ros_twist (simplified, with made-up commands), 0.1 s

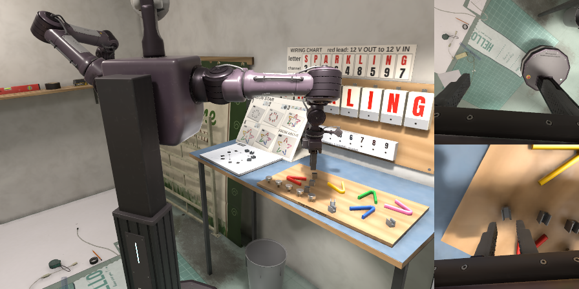R 375 -494 71, 0 0 -100, -98 -20 0, 29. L 327 462 332, 0 0 -100, 0 -100 0, 110. Base. Camera -777 -601 571, 86 40 -33, 40 -91 -5

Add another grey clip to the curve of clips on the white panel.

right_twist: {linear: {x: -0.008, y: -0.020, z: -0.037}, angular: {x: 0.00, y: 0.00, z: 0.00}}
right_gripper: {position: 0.029}
left_twist: {linear: {x: 0.000, y: 0.000, z: 0.000}, angular: {x: 0.00, y: 0.00, z: 0.00}}
left_gripper: {position: 0.110}
cmd_vel: {linear: {x: 0.000, y: 0.000}, angular: {z: 0.00}}
